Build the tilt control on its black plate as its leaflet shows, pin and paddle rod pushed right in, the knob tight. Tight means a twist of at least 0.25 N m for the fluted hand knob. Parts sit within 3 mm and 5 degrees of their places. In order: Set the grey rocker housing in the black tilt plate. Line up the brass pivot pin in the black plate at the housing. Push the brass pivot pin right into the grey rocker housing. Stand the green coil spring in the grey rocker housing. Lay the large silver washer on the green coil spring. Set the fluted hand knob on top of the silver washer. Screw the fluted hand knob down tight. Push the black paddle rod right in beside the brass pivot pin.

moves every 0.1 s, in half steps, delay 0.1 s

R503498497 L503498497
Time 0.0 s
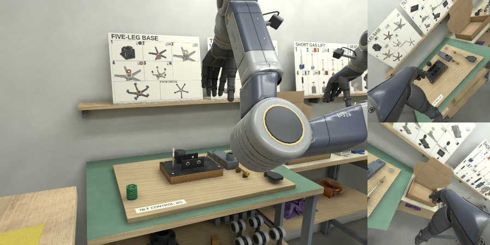C513 R643539483500600500487500599096t515488623i521606624m504606625r487607622l472604602e641540403 L528525416500600500513500401096t515512623i521394624m504394625r487393622l472396602e534532341

R503494497 L503494497
R501484499e500484500 L503482497e499484501
R501468499e500468500 L504466499e500468500
R503454497e501458501 L504454499e500458503
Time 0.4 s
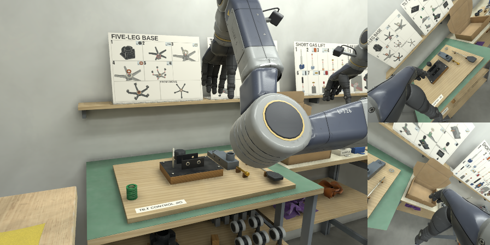C513 R643536483501600500487500599096t515488623i521606624m504606625r487607622l472604602e641538403 L528522416500600500513500401096t515512623i521394624m504394625r487393622l472396602e534530341

R503446497e501452504 L503446497e498452504
R504450499e500452503 L501448499e497452503
R503458497e500458500 L501458499e499460501
R501460499e500460500 L503460497e500462500
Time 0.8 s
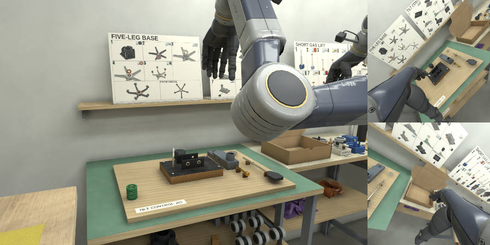C513 R643525483500600500487500599096t515488623i521606624m504606625r487607622l472604602e641528403 L528511416500600500513500401096t515512623i521394624m504394625r487393622l472396602e534520341

R501458499e500460500 L503460497e500462500
R503462497e500462500 L503460497e500464500
R503460497e500462500 L503460497e499462501
R503466497e500464497 L503464497e500466500
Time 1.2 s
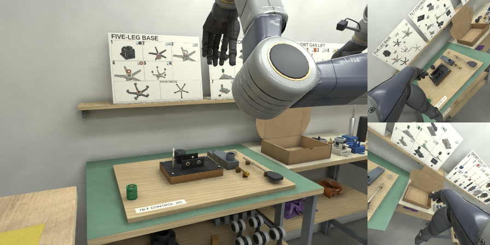C513 R643516483501600500487500599096t515488623i521606624m504606625r487607622l472604602e641519403 L528503416500600500513500401096t515512623i521394624m504394625r487393622l472396602e534511341

R503478497e499476496 L504478499e500476497
hold
L501498499
hold
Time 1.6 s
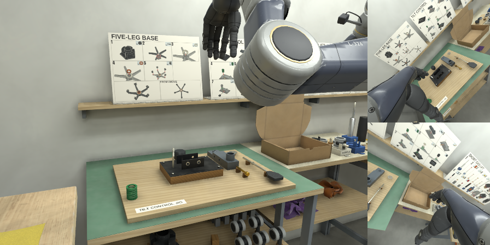C513 R643513483500600500487500599096t515488623i521606624m504606625r487607622l472604602e641514403 L528499416500600500513500401096t515512623i521394624m504394625r487393622l472396602e534506340

hold
hold
B501501500
B503506500
B505514501
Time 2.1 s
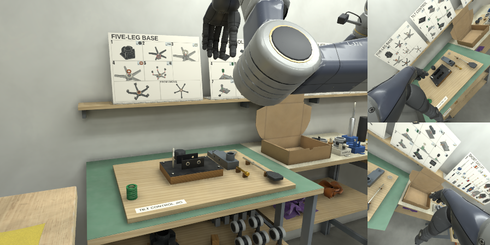C513 R643513483500600500487500599096t515488623i521606624m504606625r487607622l472604602e641514403 L528499416500600500513500401096t515512623i521394624m504394625r487393622l472396602e534506341

B509523502
B512531503
B515537503
B518543503
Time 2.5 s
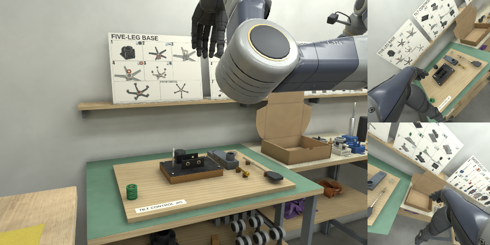C513 R633513485500600500487500599096t515488623i521606624m504606625r487607622l472604602e631514405 L518499418500600500514500401096t515512623i521394624m504394625r487393622l472396602e524506343

B520548503
B521552504
R503498497 B522554504
B522556504
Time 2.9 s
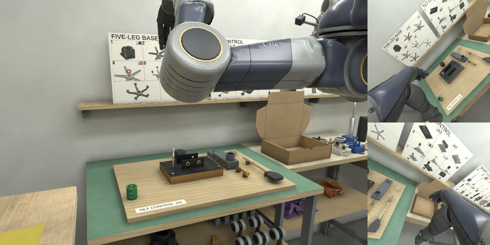C513 R609513491500600500486500599096t515488623i521606624m504606625r487607622l472604602e608514411 L495499422500600500515500401096t515512623i521394624m504394625r487393622l472396602e502506347

B522556504
B522555504
B521552504
B520548504
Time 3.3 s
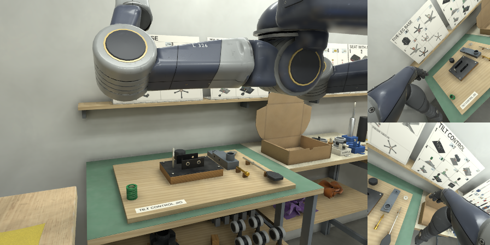C513 R581513497501600500484500599096t515488623i521606624m504606625r487607622l472604602e581514417 L468499427500600500516500401096t515512623i521394624m504394625r487393622l472396602e476506351

B518543504
B515538503
B512531502
L506496495 B510524502
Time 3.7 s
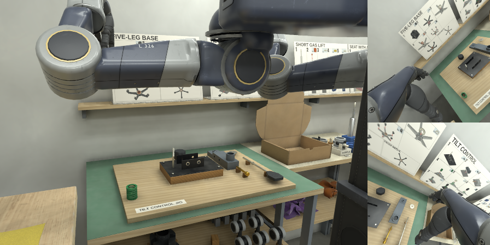C513 R559513502501600500483500599096t515488623i521606624m504606625r487607622l472604602e560514421 L446499430500600500517500401096t515512623i521394624m504394625r487393622l472396602e456506355

B507516501
B503508500
hold
hold
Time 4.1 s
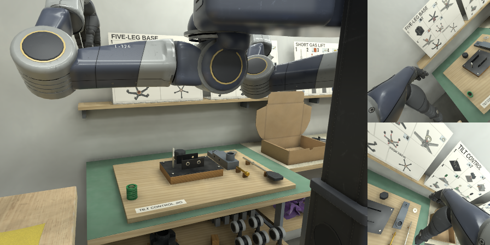C513 R550513503501600500483500599096t515488623i521606624m504606625r487607622l472604602e552514423 L438499431501600500517500401096t515512623i521394624m504394625r487393622l472396602e448505356

hold
hold
hold
hold
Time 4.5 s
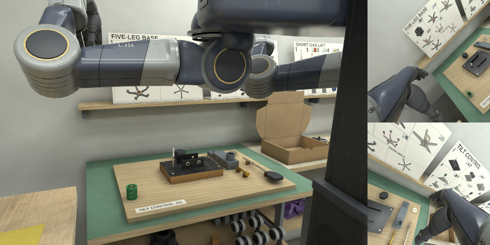C513 R551512503500600500483500599096t515488623i521606624m504606625r487607622l472604602e552514423 L439499431500600500517500401096t515512623i521394624m504394625r487393622l472396602e448506356

hold
hold
E496501
E476505
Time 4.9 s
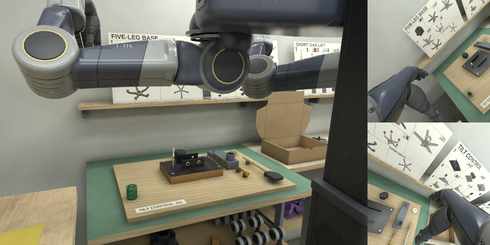C513 R551513503501600500483500599096t515488623i521606624m504606625r487607622l472604602e552514423 L438499431500600500517500401096t515512623i521394624m504394625r487393622l472396602e448506356

E445512
E414519
E396523
E396523
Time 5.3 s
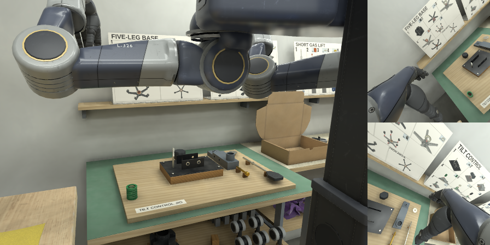C513 R551513503501600500483500599096t515488623i521606624m504606625r487607622l472604602e552514423 L438499431500600500517500401096t515512623i521394624m504394625r487393622l472396602e448506356

E415519
E448511
hold
hold
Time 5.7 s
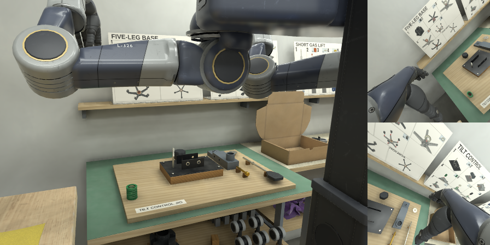C513 R551513503500600500483500599096t515488623i521606624m504606625r487607622l472604602e552514423 L438499431500600500517500401096t515512623i521394624m504394625r487393622l472396602e448506356

hold
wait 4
Lr500502501
Li501500500m501500500r500525500l501510505
Li502500500m502500500r501555484l504540505
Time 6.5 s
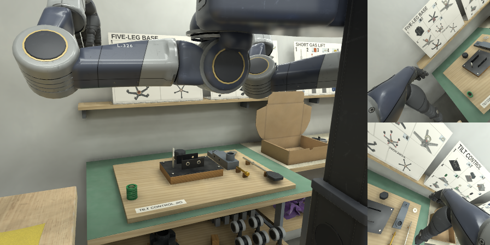C513 R551513503500600500483500599096t515488623i521606624m504606625r487607622l472604602e552514423 L438499431500600500517500401096t515512623i521394624m504394625r487393622l472396602e448506356

Lr502560458l507562484
Li502500500r502540446l506553458
Ll503526456
Ll500504472
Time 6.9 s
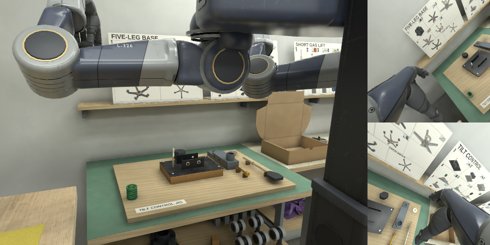C513 R551513503500600500483500599096t515488623i521606624m504606625r487607622l472604602e552514423 L438499431500600500517500401096t515512623i523394624m506394625r489458584l478457589e448506356

Lr500500495l500500492
Ll501500498
Rr500498500 Ll501500498
Ri501500500m501500500r500475500l501490505 Ll500499497
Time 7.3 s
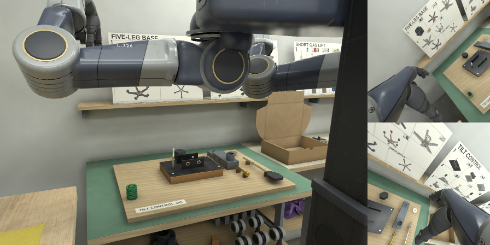C513 R551513503500600500483500599096t515488623i521606624m504606625r487607622l472604602e552514423 L438499431500600500517500401096t515512623i524395624m506394625r490460566l479462562e448506356

Ri502500500m502500500r501445484l504460505 Ll500500498
Rr502440459l507438484 Ll500500499
Ri502500500r503460446l506447457
Rr502486464l503474455
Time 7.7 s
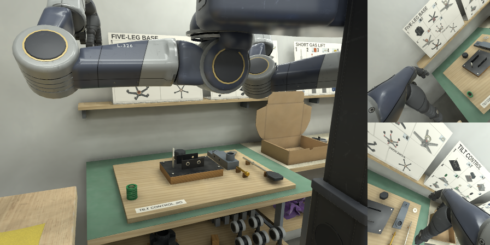C513 R551513503500600500483500599096t515488623i523605624m506606625r489546595l477551600e552514423 L438499431500600500517500401096t515512623i524395624m506394625r490460566l478461560e448506356

Rl500497472
Rr500500498l500500493
Rr500501496l500501496
R502498499
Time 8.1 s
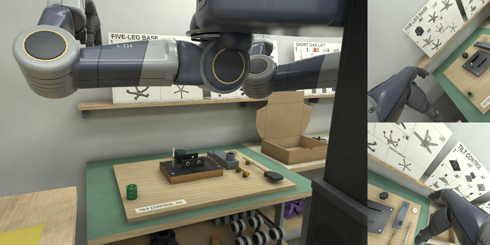C513 R551513503500600500483500599096t515488623i524605624m506606625r490540570l478538562e552514423 L438499431500600500517500401096t515512623i524395624m506394625r490460566l478461560e448506356

R503498503502496500500r500500498l501500498
R508496508504494499500r500500499l501500499e506506516
R512494511506492500500e511514523
R513492516508488500500e512514526 L502498499
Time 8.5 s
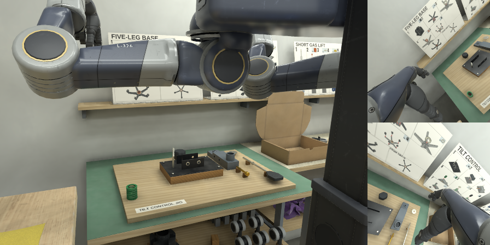C513 R551512505501600502480498598096t515488623i524605624m506606625r490540567l479539560e553514424 L438499431500600500517500401096t515512623i524395624m506394625r490460566l478461560e448506356

R514490518509484498500e515514531
R515488520511482497500e520520536
R519488523513480497500e524522541
R520488526516476496500e528526542
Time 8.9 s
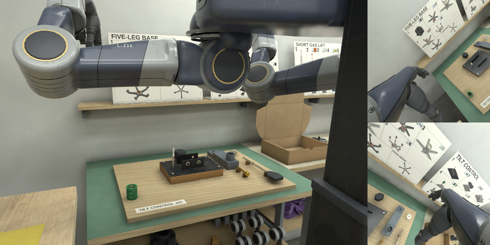C513 R554510510502599510467491594096t515488623i524605624m506606625r490540566l479539559e556518431 L438499431500600500517500401096t515512623i524395624m506394625r490460566l478461560e448506356

R520488526518472492500e534528546
R523490524519468488500e539530547
R523492522520464487500e547534549
R524496521520462485500e553534551
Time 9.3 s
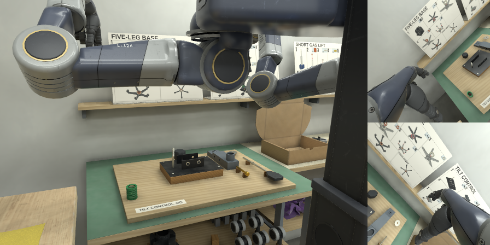C513 R558507516506597525446482582096t515488623i524605624m506606625r490540566l479539559e564524441 L438499431500600500517500401096t515512623i524395624m506394625r490460566l478461560e448506356

R524502519521460481500e558534548
R523506514522456479500e565536546
R520512509522452477500e570536543
R522520504521450476500e573536537
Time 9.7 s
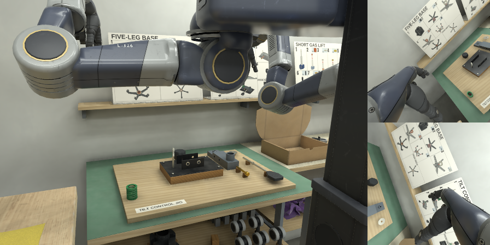C513 R563508521510590543420482557096t515488623i524605624m506606625r490540566l479539559e577532452 L438499431500600500517500401096t515512623i524395624m506394625r490460566l478461560e448506356

R521526497519448474500e578536533
R520532493517448473500e586534528
R518538494515454475500e592530526
R516544500508464475500e597524523
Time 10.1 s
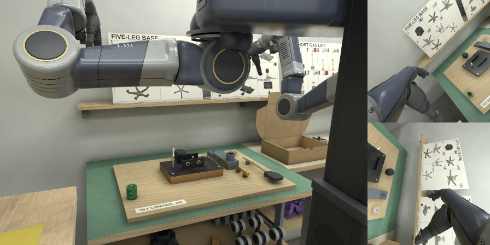C513 R567514521508580559402495520096t515488623i524605624m506606625r490540566l479539559e594540459 L438499431500600500517500401096t515512623i524395624m506394625r490460566l478461560e448506356

R518556501502472478500e597518517
R522568495495474480500e595516508
R525580490488476482500e595514502
R529588483484478483500e592512495
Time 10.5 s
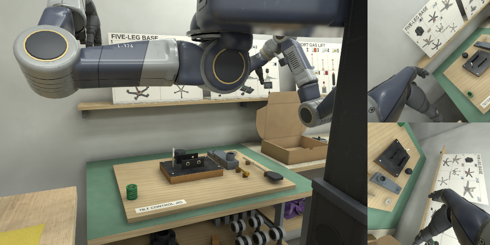C513 R570528521509579561401513498096t515488623i524605624m506606625r490540566l479539559e616545462 L438499431500600500517500401096t515512623i524395624m506394625r490460566l478461560e448506356

R535594476481480487500e586512487
R539594471476482490500e581512482
R539594462473484493500e576510478
R540592457470486494500e571508475
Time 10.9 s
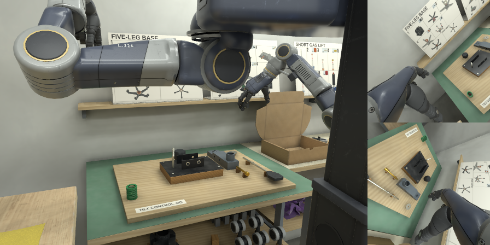C513 R578549515509587549404521480096t515488623i524605624m506606625r490540566l479539559e635548459 L438499431500600500517500401096t515512623i524395624m506394625r490460566l478461560e448506356

R539586452469490498500e563508473
R538578450469492500500e557506471
R536570449470494503500e551506470
R533562451472496503500e545506470
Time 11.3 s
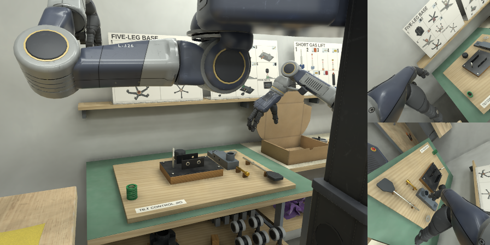C513 R585568504507596529407516468096t515488623i524605624m506606625r490540566l479539559e650550453 L438499431500600500517500401096t515512623i524395624m506394625r490460566l478461560e448506356

R529554452474496504500e538504473
R524546455476498504500e531504475
R521538460478500505500e526504478
R517530465482500506500e521502481
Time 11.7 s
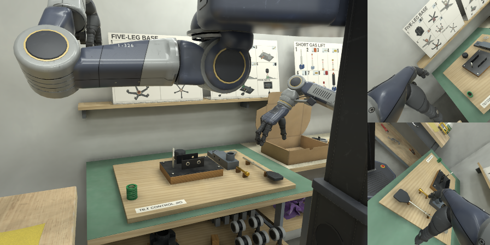C513 R591580493503599510407507464096t515488623i524605624m506606625r490540566l479539559e659551446 L438499431500600500517500401096t515512623i524395624m506394625r490460566l478461560e448506356

R513522472486500505500e516500486
R509516480491500504500e511500490
R506508485493500502500e505502495
R504502493e502500499
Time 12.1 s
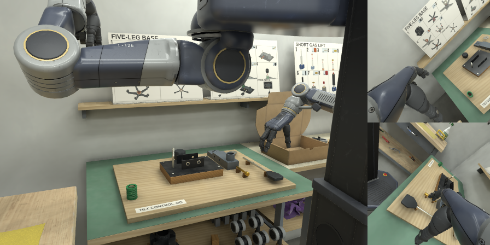C513 R593585487500600501407500464096t515488623i524605624m506606625r490540566l479539559e663552442 L438499431500600500517500401096t515512623i524395624m506394625r490460566l478461560e448506356

R503500497
hold
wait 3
R503498497
hold
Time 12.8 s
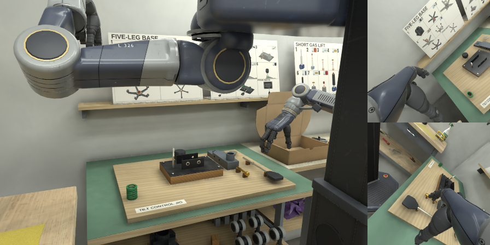C513 R593585486500600500407500464096t515488623i524605624m506606625r490540566l479539559e663552442 L438499431500600500517500401096t515512623i524395624m506394625r490460566l478461560e448506356

hold
hold
Rt500508501i500489501m500492500 L510504502500504500500t500492501i500511501m500508500
Rt500512501i500485501m500488500 L515508506502510500500t500488501i500515501m500512500
Rt500512501i500487500m500488500 L516510508502512500500t500488501i500514500m500512500
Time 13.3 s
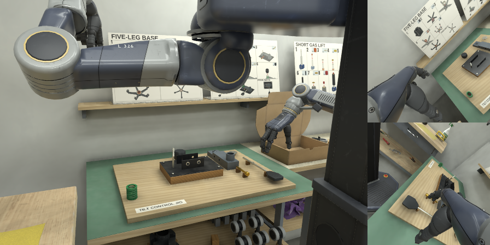C513 R593585486500600500407500464094t515492624i524599626m506602625r490540566l479539559e663552442 L439500432500600500515500401094t515508624i524401626m506398625r490460566l478461560e448506356

Rt500512500i500489500m500488500 L520512509502514500500t500488500i500511500m500512500
Rt500513500i500488500m500488500 L535522517502524500500t500487500i500505500m500512500
Rt500513500i500487500m500488500 L551534528504536499500t500494500i500506500m500511500
Rt500512500i500488500m500488500 L565546537506546500500t500495500i500504500m500505500e496546530
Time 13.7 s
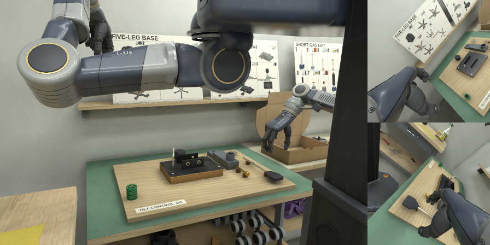C513 R593585486500600500407500464062t515508624i524583625m506586625r490540566l479539559e663552442 L445504435500600502499502400064t515492624i524414625m506414625r490460566l478461560e447510359

Rt500511500i500488500m500488500 L571552543508552502500i500501500m501500500e498550539
Rt500510500i500488500m500488500 L575554544507556504500t500493500i500503500m500502500r500499499l501499498e499550545
R502500499t500509500i500495500m501488500 L575554544507556504500t500499500i500501500m500501500r501500500l501500500e501548552
Rt500509500i500495500m501495500 L575554544507556504500t500496500i500504500m500504500r500500499l501500499e503544552
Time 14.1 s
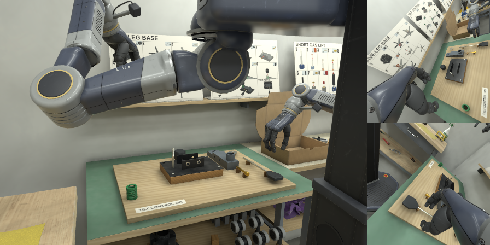C513 R593585486500600500407500464034t515521624i524568626m506572625r490540566l479539559e663552441 L461516445500600506459506409055t515488624i524418625m506417625r490460565l479461559e446521367

Rt500503500m500495500 L575554544507556504500t500501500i500501500m500501500r500500501l500500501e506540557
Rt500504500 L575554544507556504500i500499500e508538558
Rt500502499i500498499m500497499r500500499 L575554544507556504500i500499500m500499500e510532558
Rt501508498i499496499m500495498r500500497l500500498 L575554544507554506500i500499500
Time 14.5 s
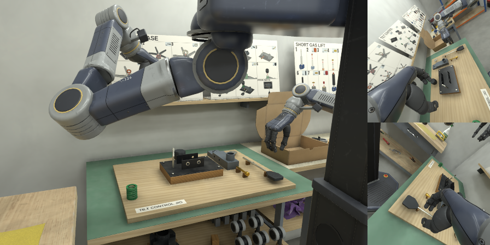C513 R594585486500600500407500464023t515527624i524565626m506565625r490540566l479539559e663552442 L478528456501599511424508435054t515488624i524419625m506419625r490460566l479461560e448531379

Rt500501500i500501500m500499500r499500500l500500501 L575552544508554508500
Rm500501501r500500501l500500501 L575554544508556508500
Ri500502501 L575554544506554508500
L575554544508554508500e521504571
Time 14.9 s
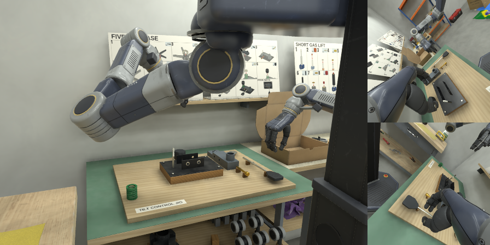C513 R594585486500600500407500464020t515529624i524565625m506564625r490540566l479539560e663552441 L494541466501599516404505473055t515488624i524418625m506418625r490460566l479461560e451536393

L573554544508554510500e523498572
L573554546508554510500e530498576
L575554546508554510500e535494579
L575554544509554513500
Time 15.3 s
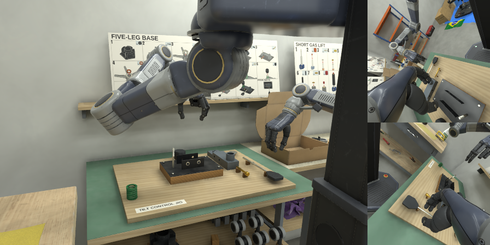C513 R594585486500600500407500464021t515529624i523565626m506565626r490540566l479539560e663552441 L511553477502598521401498515055t515488624i524418625m506418625r490460566l479461560e457536410

L573554544509554513500
L573554544509554513500
L573554544509554515500
L575552544509554515500e571476576
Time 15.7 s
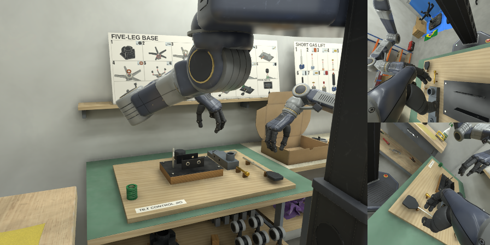C513 R594585486500600500407500464021t515529624i523565626m506565626r490540566l479539560e663552441 L528566487502597526417487554055t515488624i524418625m506418625r490460566l479461560e468535427

L575552544509554515500e581474572
L573554544508554517500e592476567
L570556541508552517500e600480559
L557560533509542513500e590492542
